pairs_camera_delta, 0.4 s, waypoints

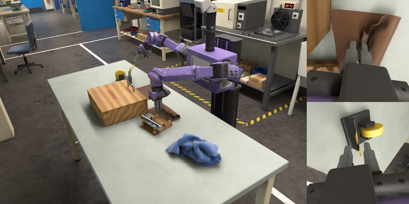R -120 -299 1808, -56 75 36, -83 -45 -33, 25. L 30 37 1456, 7 87 48, 86 -29 41, 10. Base. Camera 1644, -8 -87 -48

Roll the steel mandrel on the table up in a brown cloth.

R: position x=+0 y=+0 z=+0 rotation rx=-0.4 ry=+0.8 rz=-0.2 | L: position x=+1 y=-8 z=-3 grip=+1 | base forward=+0 left=+0 turn_left=+0.0
